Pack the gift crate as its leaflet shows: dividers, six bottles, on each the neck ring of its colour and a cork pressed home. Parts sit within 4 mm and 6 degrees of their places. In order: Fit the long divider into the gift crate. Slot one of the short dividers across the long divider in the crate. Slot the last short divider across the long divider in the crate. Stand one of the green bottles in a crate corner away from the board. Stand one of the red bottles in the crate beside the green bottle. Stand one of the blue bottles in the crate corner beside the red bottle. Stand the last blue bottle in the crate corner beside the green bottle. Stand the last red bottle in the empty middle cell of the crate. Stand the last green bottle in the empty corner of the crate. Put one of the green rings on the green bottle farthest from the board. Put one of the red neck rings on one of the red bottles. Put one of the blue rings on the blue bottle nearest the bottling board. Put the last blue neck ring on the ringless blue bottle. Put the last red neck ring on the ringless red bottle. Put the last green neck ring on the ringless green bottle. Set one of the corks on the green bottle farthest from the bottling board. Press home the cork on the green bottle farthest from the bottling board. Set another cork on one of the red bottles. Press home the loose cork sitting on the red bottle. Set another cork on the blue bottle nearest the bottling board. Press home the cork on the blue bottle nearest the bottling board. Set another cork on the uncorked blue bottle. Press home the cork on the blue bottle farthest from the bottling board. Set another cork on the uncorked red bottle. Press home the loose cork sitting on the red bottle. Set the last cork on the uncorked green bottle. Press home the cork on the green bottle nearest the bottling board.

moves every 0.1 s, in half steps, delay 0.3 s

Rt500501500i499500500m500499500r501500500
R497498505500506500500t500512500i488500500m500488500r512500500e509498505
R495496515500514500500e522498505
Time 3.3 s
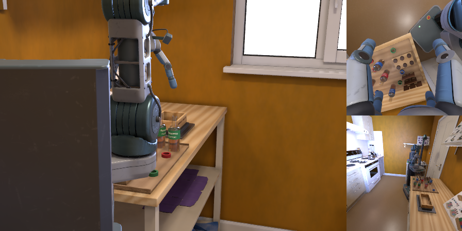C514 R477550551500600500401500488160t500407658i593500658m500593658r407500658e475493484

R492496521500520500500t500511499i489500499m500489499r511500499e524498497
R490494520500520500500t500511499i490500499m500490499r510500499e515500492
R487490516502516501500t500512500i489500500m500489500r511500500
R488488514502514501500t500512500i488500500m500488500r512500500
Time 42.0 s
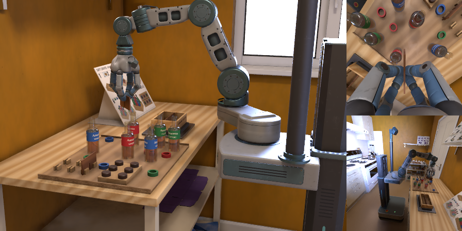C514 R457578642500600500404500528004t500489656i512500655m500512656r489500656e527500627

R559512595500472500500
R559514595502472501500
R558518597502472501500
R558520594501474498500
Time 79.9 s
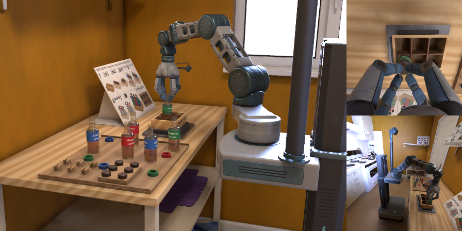C514 R495594717500600500412500453016t500483657i517500657m500518657r482500656e539513662

Rt500498500i502500500m500502500r498500500
Rt500496500i504500500m500504500r496500500
Rt500491499i510500499m500509499r491500499
Rt500491500r491500500
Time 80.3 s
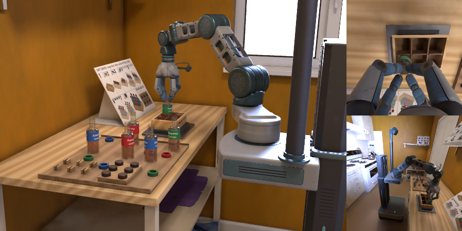C514 R495594717500600500412500453017t500482657i518500658m500518658r481500657e539513662

Rt500495501i506500500r495500501
Rm500502500
R500492500
R499476497
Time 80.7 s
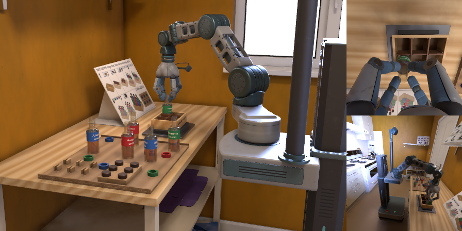C514 R495594717500600500412500453033t500474657i526500657m500526657r474500657e539513662

R497458492
R493448483
R484452465
R472462436
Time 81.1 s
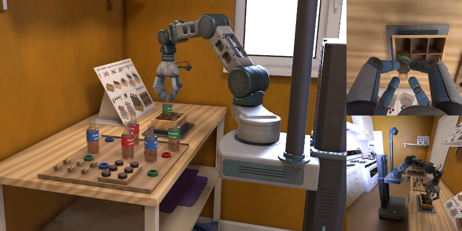C514 R495592716500600500412500453037t500472658i528500657m500528657r472500658e539512661

R463474414
R459484403
R459490400
R458492402
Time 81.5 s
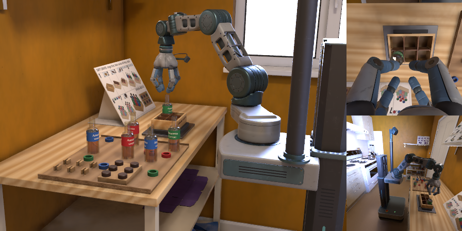C514 R492582709500600500412500453037t500472658i528500657m500528657r472500658e540508655

R458494402497498501500
R458494402
R459494403e495490466
R459494400e492494467
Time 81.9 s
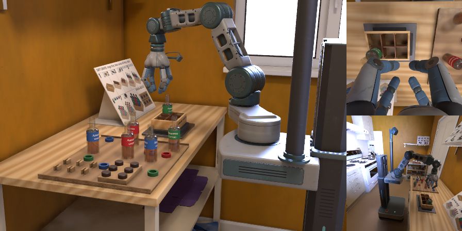C514 R483580688500600501412500453037t500472658i528500657m500528657r472500658e539502644

R460494401e488494467
R458496402e483494467
R459502405e480496469
R463512414e477498475
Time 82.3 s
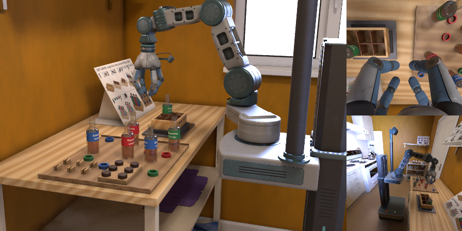C514 R474578668500600500412500452037t500472658i528500657m500528657r472500658e538499636

R470520431e479502480
R481524457
R490522479
hold
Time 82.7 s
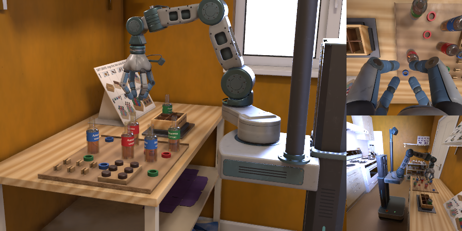C514 R466579648500600500412500452037t500472658i528500657m500528657r472500658e534498629

hold
hold
R502500501
hold
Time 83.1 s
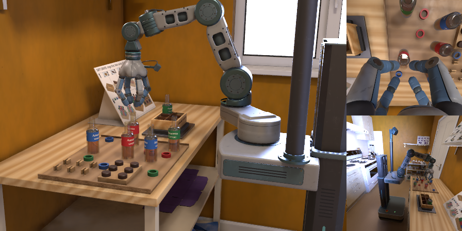C514 R463583642500600500412500452037t500472658i528500658m500528657r472500658e531499628

R500508500
R499524502
R498540504
R500552504
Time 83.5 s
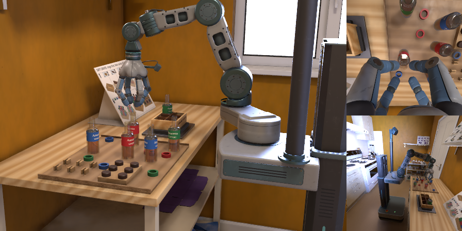C514 R463583642500600500412500452037t500472658i528500658m500528657r472500658e532499628

R501550503
R500538500
R500524500
R500512500
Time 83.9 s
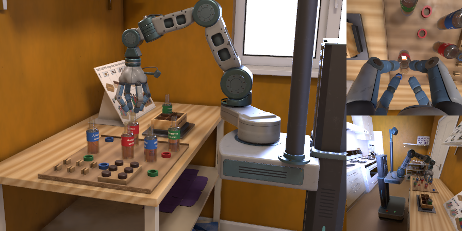C514 R463591642500600499412500452037t500472658i528500657m500528657r472500658e529500629

hold
hold
hold
Rt500506500i495500500m500496500r506500500
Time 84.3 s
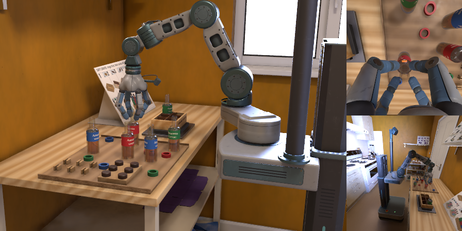C514 R463596642500600499412500452037t500472658i528500657m500528657r472500658e527501629

hold
Rt500506500i495500500m500496500r506500500
Rt500506500i495500500m500496500r506500500
Rt500506500i495500500m500496500r506500500
Rt500506500i495500500m500496500r506500500
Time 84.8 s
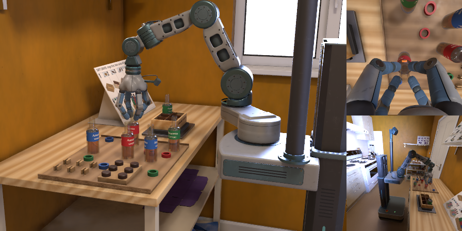C514 R463597642500600500412499452028t500478658i524500658m500525657r476500658e527501629

Rt500501500i495500500m500496501r506500500
Rt500502499i498500499m500499500r503500499
Rt500507496i492500496m500493496r509500495
Rt500511494i485500492m500487492r515500491
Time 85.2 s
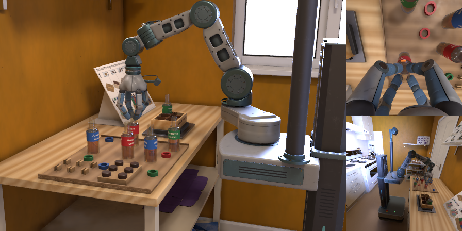C514 R463596642500600500412499452019t500483658i520500658m500521658r482500659e527501629

Rt500513493i481500490m500482490r520500489
hold
R502490501r518500490
R502474505
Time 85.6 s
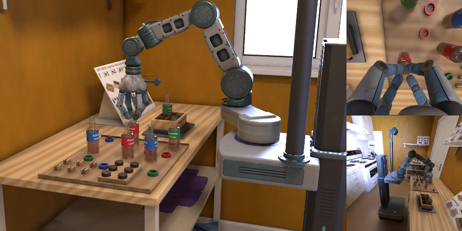C514 R463597642500600500412500452016t500485657i518500657m500520657r483500658e527501629

R508458520t500511495
R519448546
R532450570
R540458585
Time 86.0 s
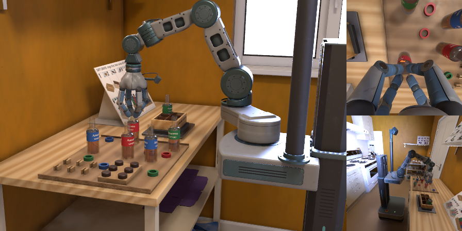C514 R463594643500600500412499452016t500485657i518500657m500520657r483500657e528501629

R541466588501500498500
R541470591
R541472591
R541472591
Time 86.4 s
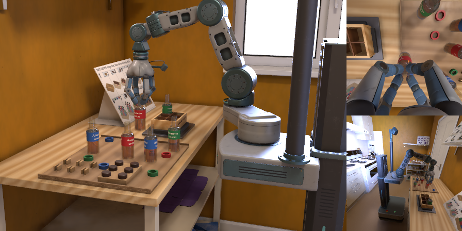C514 R470584658500600499412499452016t500485657i518500657m500520657r483500657e535499633

R541474591
R541474592e514512539
R541476592
R541478591
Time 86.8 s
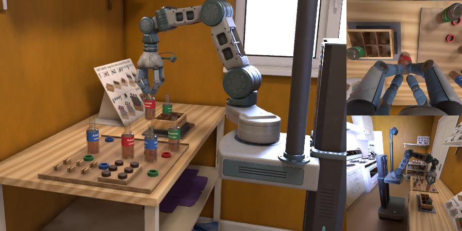C514 R479578677500600499412500452016t500485657i518500657m500520657r483500657e538500639

R537488582
R530504569
R522518549
R511528523
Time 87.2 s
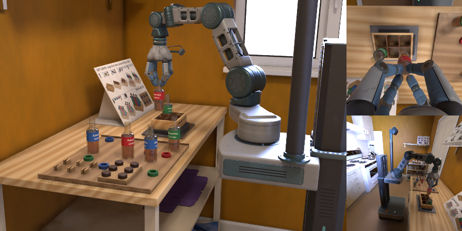C514 R487573697500600499412500452016t500485657i518500657m500520657r483500657e540503647

R502526505
hold
hold
hold
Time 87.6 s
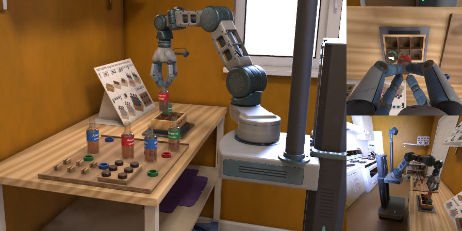C514 R491578705500600499412500452016t500485657i518500657m500520657r483500657e540506653

hold
R500500500
R503504499
R503508499i482501490r518501490
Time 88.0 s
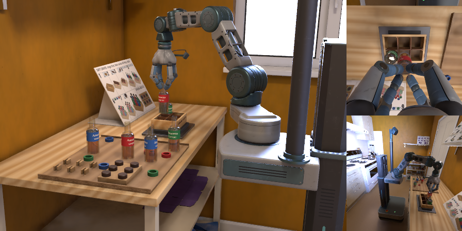C514 R491579705500600500412500452016t500485657i518500657m500520657r483500657e540506653

R503508499
R500510500
R500510500
R500510500
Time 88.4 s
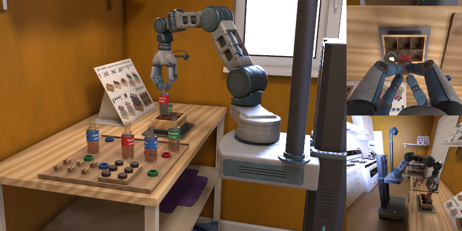C514 R492580705500600500412500452016t500485657i518500657m500520657r483500657e541506653

R501510498t500510495i482501490r518501490
R500510500i482501490r518501490
R500510500i482501490r518501490
R500510500i482501490r518501490
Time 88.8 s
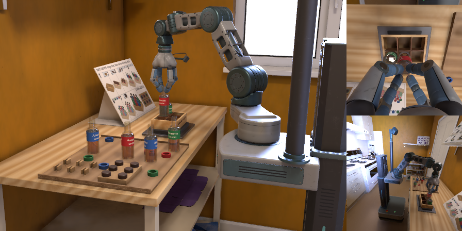C514 R492583705500600500412500452016t500485657i518500657m500520657r483500657e540506653

R501510498i482501490m500482491r518501490
R500510500i482501490r518501490
R500510500i482501490r518501490
R500510500i482502490r518502490
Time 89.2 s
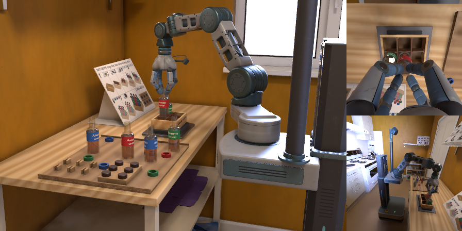C514 R492585705500600500412500452016t500485657i518500657m500520657r483500657e540506654

R501510498i482502490r518502490
R501510498i482502490r518502490
R500510500i482502490r518502490
R500510500i482502490r518502490
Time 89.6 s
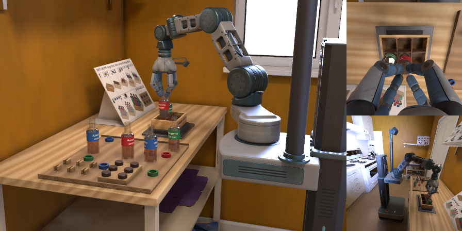C514 R492587705500600500412500452016t500485657i518500657m500520657r483500657e540507654

R500510500i482502490r518502490
R500510500i482502490r518502490
R498510499i482502490r518502490
R498510499i482502490r518502490
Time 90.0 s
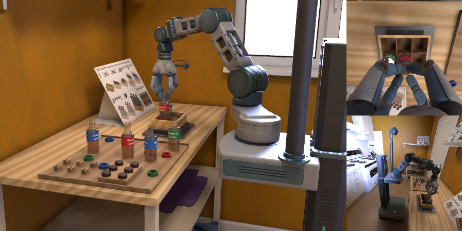C514 R492590705500600500412500452016t500485657i518500657m500520657r483500657e540507654

R501510498i482502490r518502490
R501512498i482502490r518502490
R500512500i482502490r518502490
R500508500i482502490m501482490r518502490
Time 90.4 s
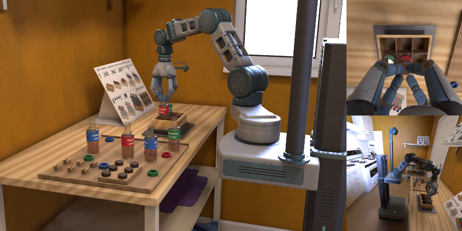C514 R492592705500600500412500452016t500485657i518500657m500520657r483500657e539508655

Ri482502490r518502490
Ri482502490r518502490
Ri482502490r518502490
Ri482502490m501482491r518502490
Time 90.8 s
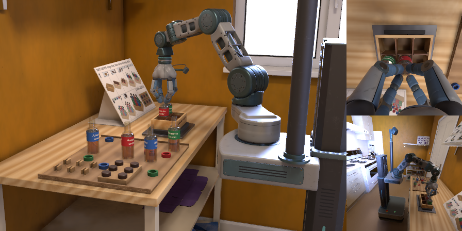C514 R492594705500600500412500452016t500485657i518500657m500520657r483500657e539508655

R500498500i482502490r518502490
Ri482502490r518502490
Ri482502490r518502490
Ri482502490r518502490
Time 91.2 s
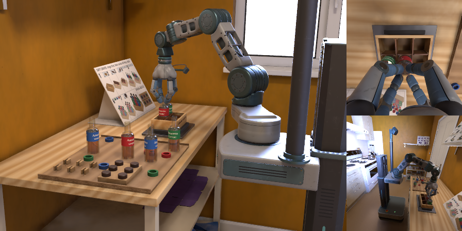C514 R492594705500600500412500452016t500485657i518500657m500520657r483500657e539508655

R500500500t500506497i488501494m500488494r512502494
Rt500502500i497500499m500497499r503500499
Rt500499500i501500500m500502500r498500500
Rt500497500i503500500m500504500r497500500
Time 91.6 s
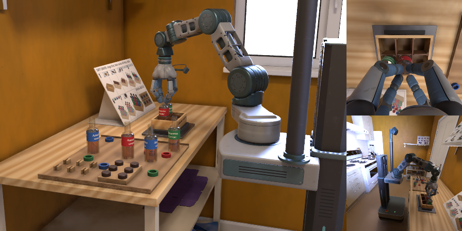C514 R492594705500600500412500452016t500485657i518500657m500520657r483500657e539508655

Rt500492499i506500499m500506499r493500499
Rt500487499i511500499m500510500r490500499
Rt500491500i507500500m500505501r492500500
Rm500501501
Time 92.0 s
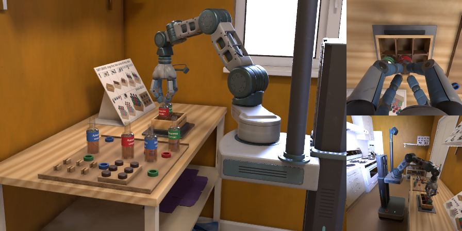C514 R492594705500600500412500452022t500482657i521500657m500523657r480500658e539508655

R500494500r499500500
R500478500
R500460496i499500500
R497448483
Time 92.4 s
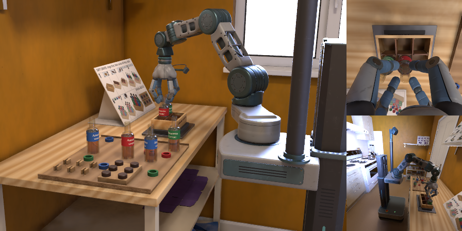C514 R492594705500600500412500452038t500472657i529500657m500529657r472500657e539508655

R496446464
R494458432
R492470406
R491482394
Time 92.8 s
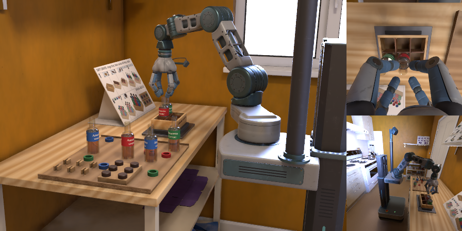C514 R491586703500600500412500452037t500472657i528500657m500528657r472500657e540506653

R490490392
R490496392
R489496389
R489496389
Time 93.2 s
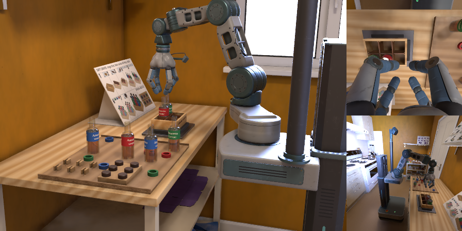C514 R490580684500600500412500452037t500472657i528500657m500528657r472500657e545499642

R491496390
R490496392
R490496392
R489496389e514496482
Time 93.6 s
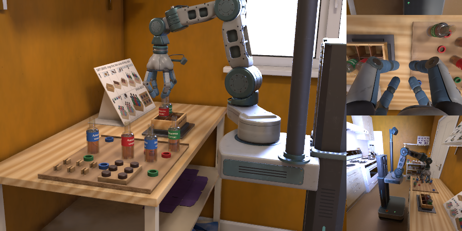C514 R488579660500600501412500452037t500472657i528500657m500528657r472500657e550495631

R489496389
R492496393
R488498391
R489500389
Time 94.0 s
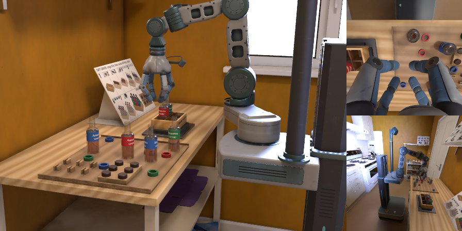C514 R486578637500600501412500452037t500472657i528500657m500528657r472500657e554493625

R491502394
R492510402
R492518418
R495524444
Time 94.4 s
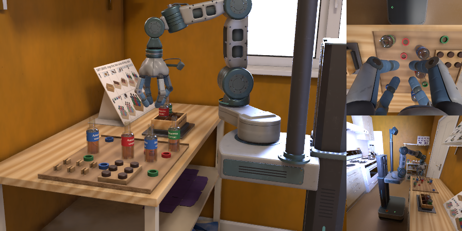C514 R484578614500600501412500453037t500472657i528500657m500528657r472500657e553493621

R497524471
R500516491
hold
hold
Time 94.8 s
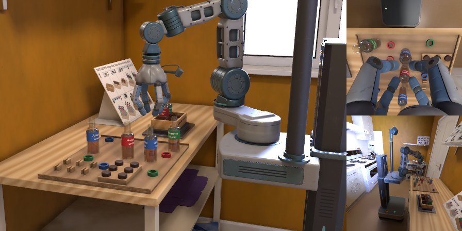C514 R482582599500600501412501452037t500472657i528500657m500528657r472500657e548493618

hold
hold
R499516502
R499534502
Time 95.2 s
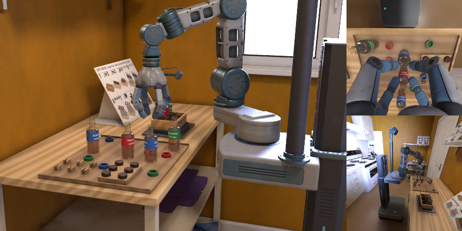C514 R482583598500600500412500452037t500472657i528500657m500528657r472500657e547493618

R499548502
R499552502
R500542500
R500530500
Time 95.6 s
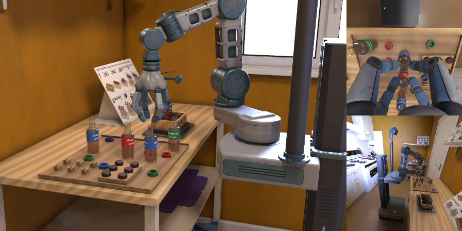C514 R482588599500600500412500452037t500472657i528500657m500528657r472500657e546493618

R502516501
hold
hold
hold
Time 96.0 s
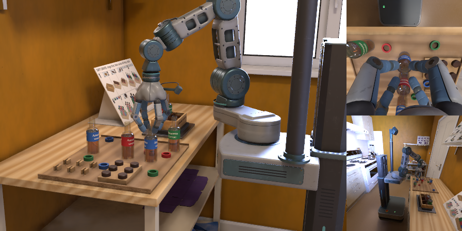C514 R482596599500600500412500452037t500472657i528500657m500528657r472500657e541494616

Rt500505500i496500500m500495500r504500500
hold
Rt500505500i496500500m500495500r504500500
Rt500505500i496500500m500495500r504500500
Rt500505500i496500500m500495500r504500500
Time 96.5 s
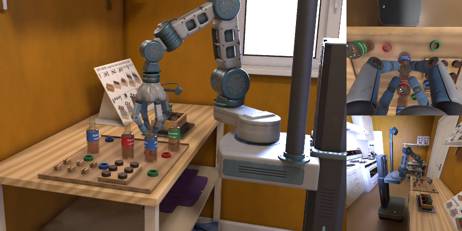C514 R482596599500600500412500452033t500474657i526500657m500526658r474500657e541494616

Rt500505500i496500500m500495500r504500500
Rt500505500i496500500m500495500r505500500
Rt500501500i496500500m500499500
R500500500t500499500i501500500m500500499r505500500
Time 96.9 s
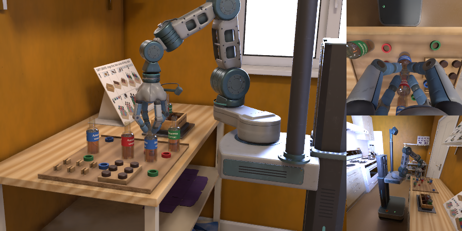C514 R482596599500600500412500452021t500480657i521500657m500520658r479500657e541494616

Rt500504498i496500498m500493497r504500498
Rt500509496i489500495m500486494r510500495
Rt500510495i486500493m500484493r512500493
R499490502t500509496i487500494
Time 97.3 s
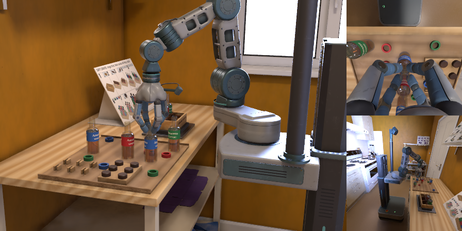C514 R482596599500600500412500452020t500481658i520500658m500520658r482500658e541494616

R499472506
R503458526
R505452556
R505456583t500510495i486500493m500483492r513500493
